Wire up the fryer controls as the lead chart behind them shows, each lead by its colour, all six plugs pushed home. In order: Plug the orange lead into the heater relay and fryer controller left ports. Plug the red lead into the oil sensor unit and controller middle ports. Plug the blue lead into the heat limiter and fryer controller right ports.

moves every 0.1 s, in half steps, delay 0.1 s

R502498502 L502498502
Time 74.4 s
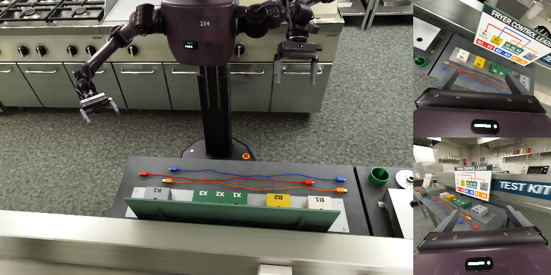C547 R379709477555507417417493445110e381686601 L559658448492573432403479488110e609626551

R502494502 L502494502
R500482502e500482500 L502482502e500482500
R500466502e500464500 L502466502e500466502
R502452502e500458500 L502454502e500458498
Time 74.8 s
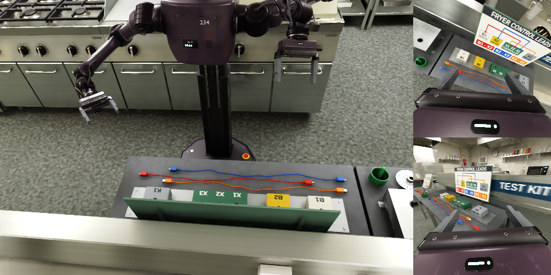C547 R379706477555507417417493445110e381685601 L559655448492573432403479488110e609624551

R502450502e500460500 L501450504e501458496
R502454502e500460500 L500454502e500458498
R502458502e500460500 L500460502e500460498
R500460500e500460500 L502460502e500460500
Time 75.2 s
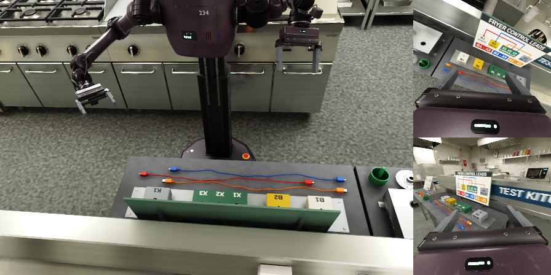C547 R379696477555507417417493445110e381675601 L559644448492573432403479488110e609615551

R500460502e500460500 L502460502e500460502
R502466502e500460500 L502466502e500462502
R502480502e500470498 L502480502e501472504
hold
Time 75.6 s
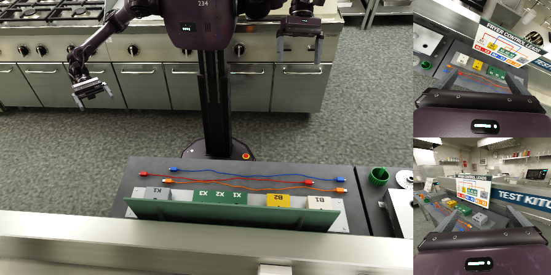C547 R379688477555507417417493445110e381666601 L559637448492573432403479488110e609606551

hold
hold
hold
hold
B500504501
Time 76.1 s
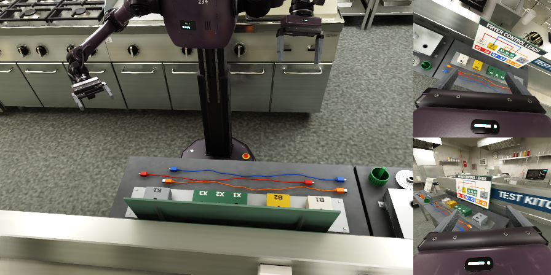C547 R379688477555507417417493445110e381665601 L559637448492573432403479488110e609605551

B502514504
B503527507
B504539510
B505548512
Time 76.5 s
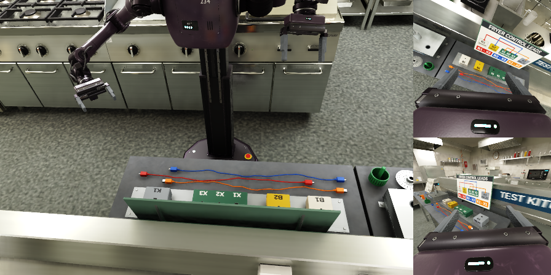C547 R384688475556506417418493444110e387665598 L564636447493573432403479487110e615605551

L512502501 B506552514
B506552514
B505548512
B504540510
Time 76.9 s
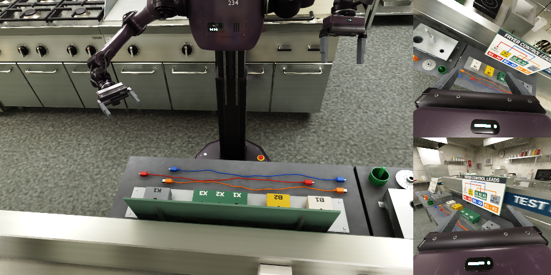C547 R412688463559507420420493440110e407665587 L594637443495573432404478483110e637605549

B503529508
B501516504
hold
hold
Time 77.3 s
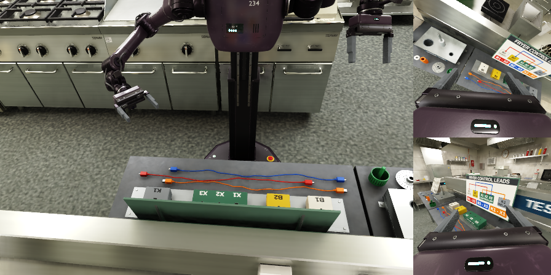C547 R428688458561507421421493439110e419665581 L610637442497573432404478481110e650605549

hold
hold
hold
hold
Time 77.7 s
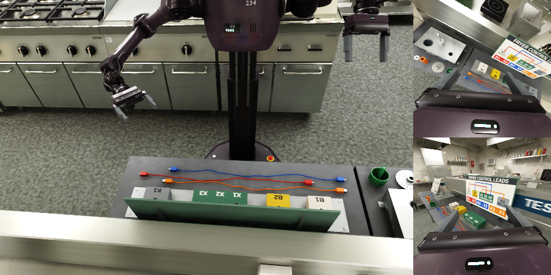C547 R426688458561507421421493439110e419665581 L607636442497573432404479481110e650605549

hold
hold
hold
R502504500502500502495 L498510502502504498494
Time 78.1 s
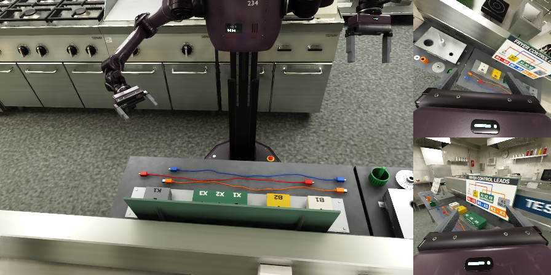C547 R427688458561507421421493439110e419665581 L609637442497573432404478481110e650605549

R507510497505498507489 L498528500505508495487
R514518493509496516500 L498552498508512490500
R517524487514496522484 L497572495511518486488
R520530486515496526500 L497586493514524483500
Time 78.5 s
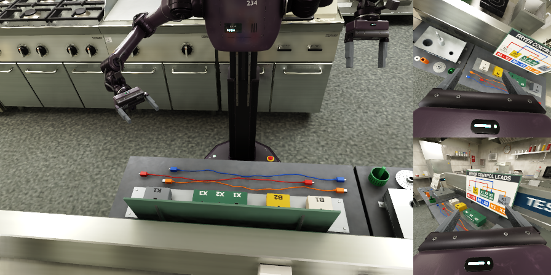C547 R428690457562514422423490437099e417663580 L608643442497576435402484486097e650604547

R522534486516494528494 L495590493517526481494
R522534486518494529500 L494588492516526483500
R522534486518494529495 L495586493514526483495
R522534486516494528500 L495584493515526481500
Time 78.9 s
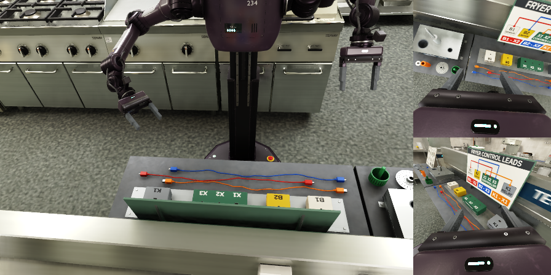C547 R433698453560536428429483432088e411658576 L607663439496584446400498504085e653605537

R522532486516494528494 L494580492517526481494
R519532488518494529500 L494576490517526481500
R519532488518494529495 L494572488517526481495
R520532486516494528500 L494570488517526481500
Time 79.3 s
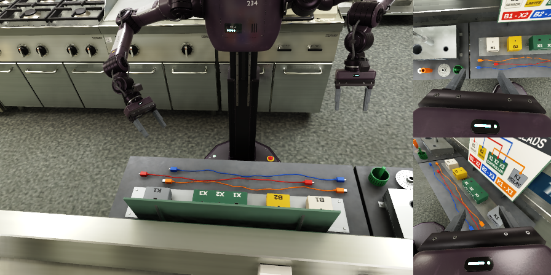C547 R437706450553558437436478426077e404652567 L605681437499590457404510525074e655614522

R519532488516494528494 L494566488514526483494
R514526491515494524500e476456435 L494556490512522484500e488564446
R508520494512496521500e489486450 L493544494511518486500e484536451
R505520497510498519495 L493538494511518488495e483520455
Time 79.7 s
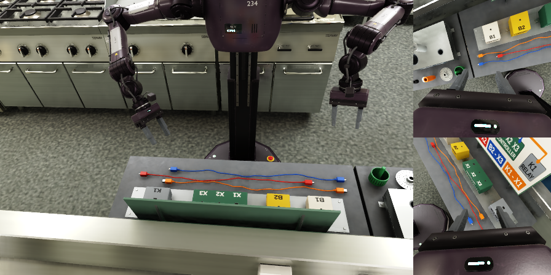C547 R441713446542575448445475420066e397642553 L604697434504594467412519544063e653631508

R509524496514496522500 L494546492511520486500e482514453
R516530491517494526495 L492554488514524483495e476508441
R520530486516492528500 L492554482515526481500e471506436
R520530486516494528494 L494554482515526481495e468508440
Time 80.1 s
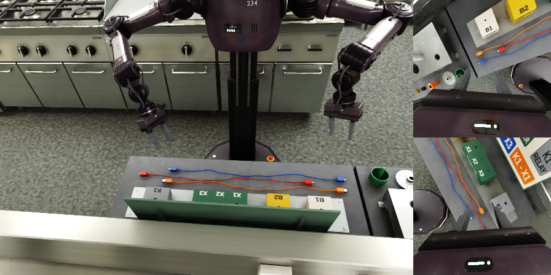C547 R443719444529586458452475416056e399651543 L602707431510597476423523560053e648634497

R519528488516494528500e533548419 L493552486516528483500e462510442
R517526489518494529495e532530413 L491548486516528483495e462508442
R515526489518494531500e535518409 L491544486514526483500e458508441
R517526487516494530494e537510408 L489544485514526483495e452506442
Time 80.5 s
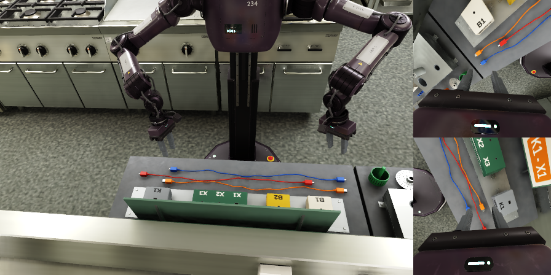C547 R447726441511595471462477411045e405661527 L600719427519597485442524578043e641636484

R517526487516494528500e535492407 L489542483514526483500e447500443
R517526487517494526495e532466403 L490538481514526483496e443494444
R517526489517494526500e536446395 L490536481514526483500e439490445
R514526491518494529500e548440394 L490536481514528483500e432490446
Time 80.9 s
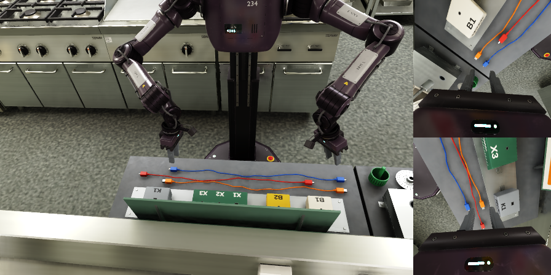C547 R451733437489598485472482406034e414656501 L598730422531595491465520591034e626635469

R510526490518494531500e566446400 L492536482515528481500e427492449
R508528492516494530500e578456409 L494536482513526480500e420496455
R497536495516494528500e584476427 L501540486512526482500e428508465
R485542501518494529497e586498446 L510546490514528483497
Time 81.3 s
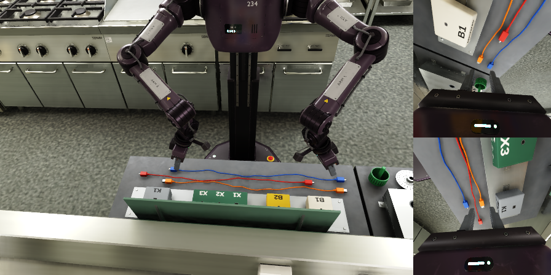C547 R454739434470595496479489403034e425647485 L596738417542591494484514598034e614634461

R478546507517494526500e586508456 L519550496514526483500
R475550509513494525500e584510466 L525550499514524483500
R476540507510494519497e571514477 L522544501511518488500
R483528504508496512500e549518491 L516532502506512491500
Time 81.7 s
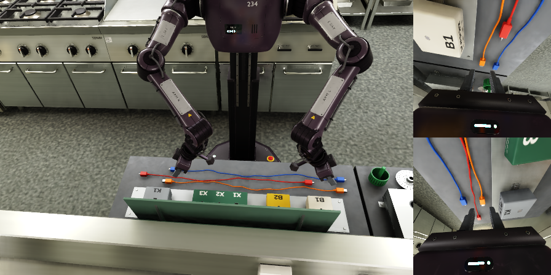C547 R449750434451587506484497401031e443647475 L600749415553585494506503600034e603640458

R488516506503498507500e528514496 L510516502
R494508507 L503506503500502498500
L502500502500502500500
L499498504
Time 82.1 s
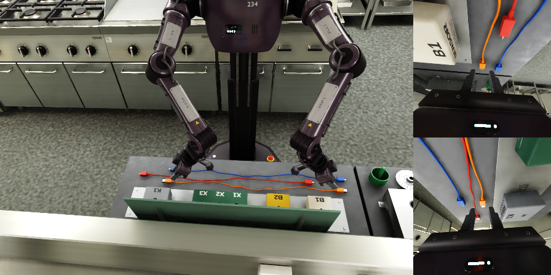C547 R446754435445583507486500401031e449650474 L603754415556583494512500599031e600644458

hold
hold
hold
hold
R499498506 L499496504
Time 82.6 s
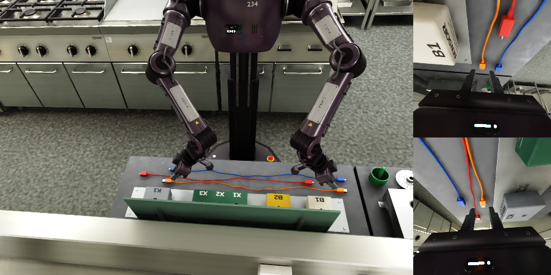C547 R446754435445583507486500401031e449650474 L603754415556583493512500599031e600644458

L499496506
L499496504
hold
hold
R495504503500500498500 L503506503
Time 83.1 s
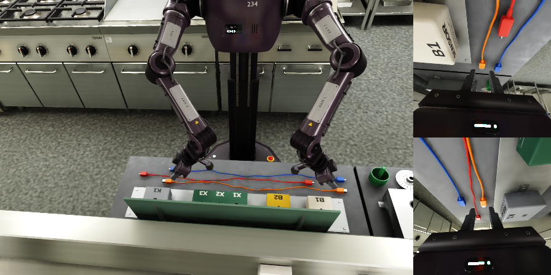C547 R446754435445583507486500401031e448650474 L603754415556583493512500599031e600644458

R489514502501500496500 L510516500502500502500
R481526502499498496500 L516528500503498507500
R475532503499498496500 L522536501503498507500
R475532503 L523534499
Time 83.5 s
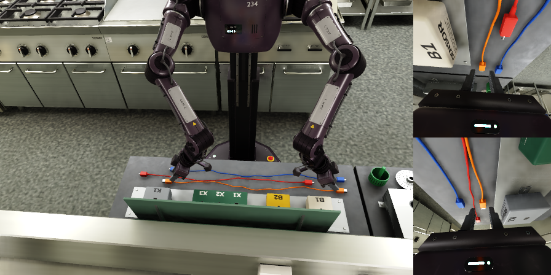C547 R444758435447585507487500401031e447651475 L605758415554584495511499599031e601646458

R481528504498498498500 L516528500
R488520506 L512520501
R491510504 L507510504
R495504503500500500500 L503502503
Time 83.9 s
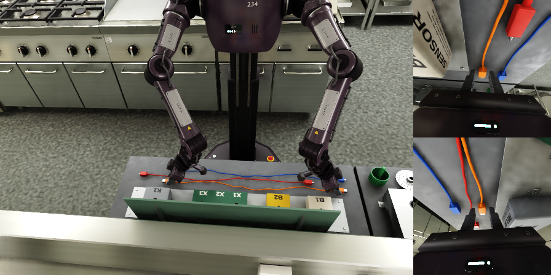C547 R440764435448585506488500401031e446654476 L609765414553585496511498599031e600650460

hold
hold
R502498502500500500469 L499498504500500500469
hold
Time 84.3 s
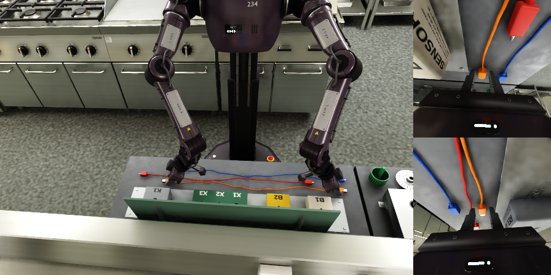C547 R439765435448585507488500401031e447654476 L610765414553585495511499599031e600651460

hold
hold
hold
hold
